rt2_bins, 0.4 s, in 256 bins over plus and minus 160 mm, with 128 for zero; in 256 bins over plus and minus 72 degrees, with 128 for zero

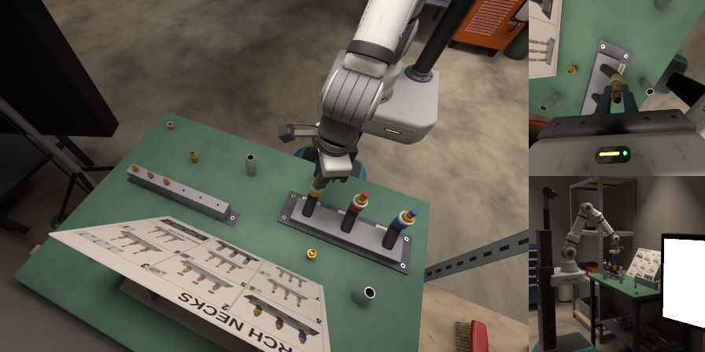R 481 -46 149, -1 0 -100, -91 -42 1, 20. Base. Camera 795 -57 609, -50 -19 -84, -38 93 1

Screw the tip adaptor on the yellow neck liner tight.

0 128 128 128 127 128 44 255 128 128 128
